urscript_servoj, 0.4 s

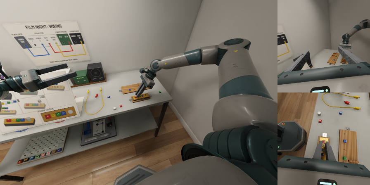R joints 107 57 -124 108 -64 46 -47, 581 -250 47, 8 50 -86, 99 -16 0, 14. L joints 48 37 -26 105 -78 51 -30, 680 100 299, 35 -93 -7, -93 -36 3, 128. Torso joints 619. Camera 129 -37 549, 65 -32 -69, -44 -90 0
servoj([1.8725, 1.0001, -2.1648, 1.8774, -1.1083, 0.7943, -0.8195]) # right
rq_move(226) # right
servoj([0.8445, 0.6520, -0.4458, 1.8252, -1.3549, 0.8922, -0.5239]) # left
rq_move(0) # left
set_torso([0.619])

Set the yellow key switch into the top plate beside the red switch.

servoj([1.8516, 0.9995, -2.1675, 1.8728, -1.1179, 0.7783, -0.8270]) # right
rq_move(255) # right
